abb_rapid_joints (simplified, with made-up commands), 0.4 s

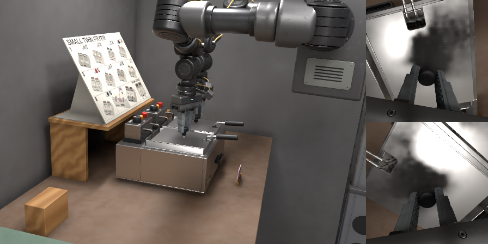R joints 95 11 -119 95 -61 2 -155, 509 -107 975, 0 0 -100, 53 85 0, 26. L joints 90 7 -111 95 -69 -1 160, 485 66 975, 0 1 -100, 30 95 1, 26. Torso joints 869. Base. Camera 0 1235 1378, 37 -88 -29, -91 -40 6
T_ROB_R: MoveAbsJ [94.8,10.8,-119.2,94.8,-61.5,2.5,-154.5], v10, fine, tool0;
T_ROB_R: g_MoveTo 25.6;
T_ROB_L: MoveAbsJ [90.3,7.3,-111.0,95.1,-69.5,-1.3,160.0], v10, fine, tool0;
T_ROB_L: g_MoveTo 25.6;
Set_torso [868.9];
Set_base [0.0,0.0,0.0];

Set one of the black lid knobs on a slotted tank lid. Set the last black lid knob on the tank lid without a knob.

T_ROB_R: MoveAbsJ [94.2,10.7,-119.5,94.3,-61.1,2.0,-154.9], v20, fine, tool0;
T_ROB_R: g_MoveTo 21.7;
T_ROB_L: MoveAbsJ [89.5,7.1,-111.3,94.4,-69.1,-1.9,159.5], v20, fine, tool0;
T_ROB_L: g_MoveTo 21.7;
